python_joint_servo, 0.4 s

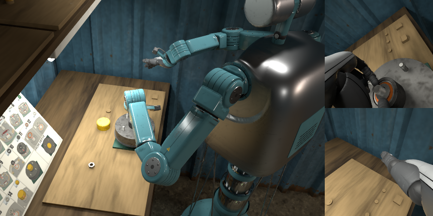R joints 77 -4 -87 84 35 -85 136, 493 144 214, 16 53 -83, 81 -55 -19, 28, tips 55 104 74, 26 140 101, 4 154 102. L joints -1 43 -2 123 48 -71 -3, 393 291 111, -1 0 -100, -89 46 0, 15, tips 17 -25 107, 18 -66 108, 6 -45 67. Torso joints 405. Base. Camera -364 869 962, 56 -54 -63, -65 -76 7
right.servo_j([1.350, -0.078, -1.513, 1.463, 0.619, -1.488, 2.370])
right.gripper.move(0.028)
right.move_thumb(0.055, 0.104, 0.074)
right.move_index(0.026, 0.140, 0.101)
right.move_middle(0.004, 0.154, 0.102)
left.servo_j([-0.024, 0.752, -0.037, 2.139, 0.830, -1.234, -0.052])
left.gripper.move(0.015)
left.move_thumb(0.017, -0.025, 0.107)
left.move_index(0.018, -0.066, 0.108)
left.move_middle(0.006, -0.045, 0.067)
torso.move(0.405)
base.move(0.000, 0.000, 0.000)

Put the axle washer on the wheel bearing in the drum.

right.move_thumb(0.056, 0.104, 0.074)
right.move_index(0.027, 0.143, 0.097)
left.servo_j([-0.013, 0.762, -0.030, 2.156, 0.841, -1.255, -0.038])
left.gripper.move(0.018)
left.move_thumb(0.017, -0.024, 0.107)
left.move_index(0.017, -0.069, 0.108)
